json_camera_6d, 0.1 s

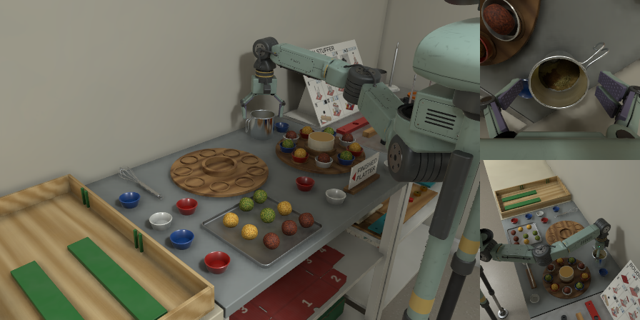R 80 -156 1534, -3 89 45, -100 2 -9, 120. Base. Camera 1445, 2 -89 -45
{"arm": {"position": [0.080, -0.156, 1.534], "rotation": [0.085, 0.455, -0.887, -0.996, 0.015, -0.087], "gripper": 0.120}, "base": [0.000, 0.000, 0.000]}

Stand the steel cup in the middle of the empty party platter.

{"arm": {"position": [0.080, -0.149, 1.538], "rotation": [0.084, 0.454, -0.887, -0.996, 0.014, -0.088], "gripper": 0.120}, "base": [0.000, 0.000, 0.000]}
